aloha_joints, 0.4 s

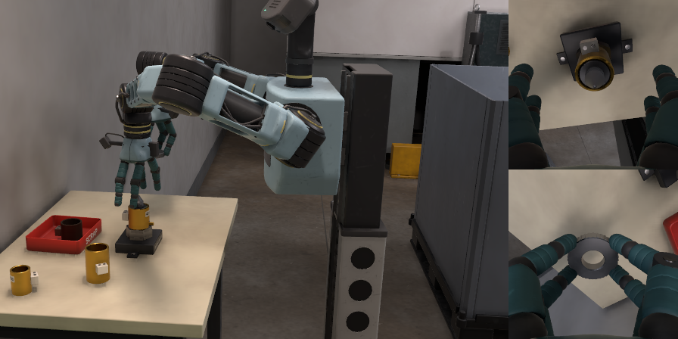R joints 102 39 -85 111 -77 98 -154, 409 -105 1032, 0 0 -100, 67 74 0, 29, tips 19 -23 131, 19 23 130, -19 25 130, -19 -25 130. L joints 122 32 -116 110 113 -74 144, 418 90 983, 0 0 -100, -27 -96 0, 112, tips 19 66 131, 19 -66 131, -19 -67 131, -19 66 131. Torso joints 665. Base. Camera 178 1471 1450, -2 -96 -28, -100 1 3
[2.137, 0.551, -2.025, 1.927, 1.980, -1.298, 2.508, 1.00, 0.019, 0.066, 0.131, 0.019, -0.066, 0.131, -0.019, -0.067, 0.131, -0.019, 0.066, 0.131, 1.779, 0.675, -1.482, 1.946, -1.342, 1.712, -2.687, 0.26, 0.019, -0.023, 0.131, 0.019, 0.023, 0.130, -0.019, 0.025, 0.130, -0.019, -0.025, 0.130, 0.665, 0.000, 0.000, 0.000]

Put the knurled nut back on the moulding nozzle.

[2.270, 0.825, -2.027, 1.994, 2.020, -1.472, 2.337, 1.00, 0.018, 0.066, 0.131, 0.019, -0.067, 0.131, -0.019, -0.067, 0.131, -0.019, 0.066, 0.131, 1.767, 0.352, -1.491, 1.736, -1.366, 1.684, -2.725, 0.13, 0.018, 0.004, 0.120, 0.023, -0.020, 0.102, -0.015, -0.019, 0.103, -0.015, 0.018, 0.104, 0.665, 0.000, 0.000, 0.000]
